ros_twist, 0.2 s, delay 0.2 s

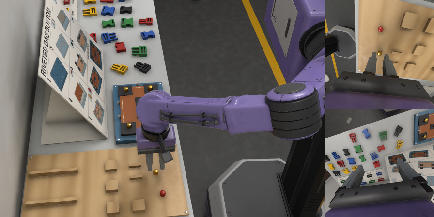R 597 -266 1104, 0 0 -100, 0 100 0, 94. L 491 305 898, 0 0 -100, 100 7 0, 22. Base. Camera 510 1043 1848, -3 -70 -71, -100 4 1

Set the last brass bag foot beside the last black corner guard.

right_twist: {linear: {x: 0.000, y: 0.000, z: 0.000}, angular: {x: 0.00, y: 0.00, z: 0.00}}
right_gripper: {position: 0.094}
left_twist: {linear: {x: 0.000, y: 0.001, z: -0.032}, angular: {x: 0.00, y: 0.00, z: 0.00}}
left_gripper: {position: 0.022}
cmd_vel: {linear: {x: 0.000, y: 0.000}, angular: {z: 0.00}}
